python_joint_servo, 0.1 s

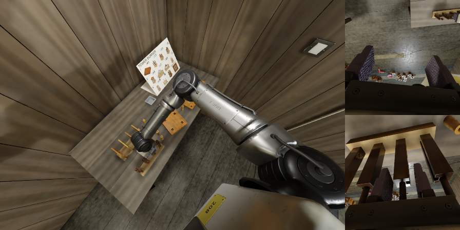R joints 80 12 -122 100 81 -60 74, 383 -22 948, -14 -4 -99, 28 -96 0, 40. L joints 160 68 -127 115 123 -107 44, 352 380 1467, 0 0 -100, 0 -100 0, 94. Torso joints 523. Base. Head -40 63. Camera 208 -41 1652, 35 -29 -89, -65 -76 0
right.servo_j([1.390, 0.218, -2.137, 1.740, 1.414, -1.051, 1.292])
right.gripper.move(0.040)
left.servo_j([2.791, 1.192, -2.215, 2.008, 2.150, -1.873, 0.765])
left.gripper.move(0.094)
torso.move(0.523)
base.move(0.000, 0.000, 0.000)
head.move(-0.701, 1.098)

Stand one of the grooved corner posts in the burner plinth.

right.servo_j([1.386, 0.216, -2.144, 1.735, 1.409, -1.042, 1.294])
head.move(-0.700, 1.098)
